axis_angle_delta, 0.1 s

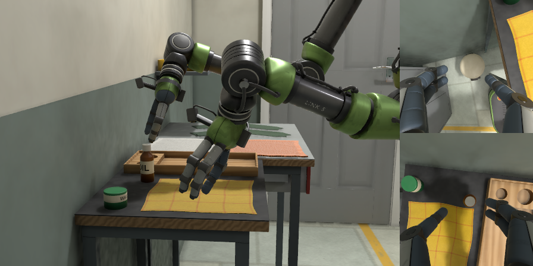R 634 -39 931, 33 9 -94, 27 -96 0, 69, tips 0 -44 146, 12 43 147, -12 43 147. L 454 300 899, 42 16 -89, -20 -94 -26, 68, tips 0 43 145, 12 -42 146, -12 -42 146. Base. Camera 316 1102 1154, 16 -97 -19, -99 -17 -1

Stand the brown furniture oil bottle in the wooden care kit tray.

right position: 1.2 -0.2 -2.5; rotation: -0.09 0.96 -0.26 0.1; gripper: 6.0; thumb: 0.0 0.4 0.0; index: 0.0 -0.4 0.0; middle: 0.0 -0.4 0.0
left position: 0.0 0.0 0.0; gripper: 6.8; thumb: 0.0 0.0 0.0; index: 0.0 0.0 0.0; middle: 0.0 0.0 0.0
base: 0.0 0.0 0.0
